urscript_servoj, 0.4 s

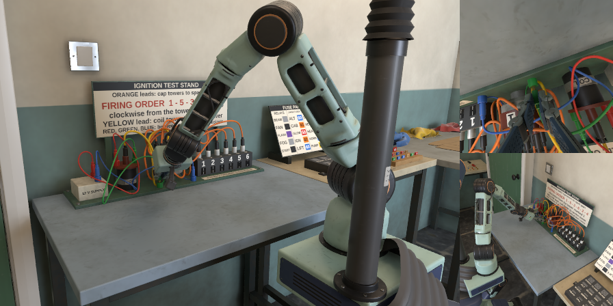R joints -65 28 -34 120 -102 25 144, 597 199 59, 83 -15 -54, 17 98 0, 11. Torso joints 163. Base. Camera -398 655 387, 79 -57 -23, -58 -81 2
servoj([-1.1276, 0.4928, -0.5968, 2.0897, -1.7867, 0.4429, 2.5067])
rq_move(235)
set_torso([0.163])
set_base([0.000, 0.000, 0.0000])

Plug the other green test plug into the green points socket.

servoj([-1.1193, 0.5047, -0.5932, 2.0820, -1.7653, 0.4238, 2.4882])
rq_move(254)
set_base([0.000, 0.000, 0.0001])
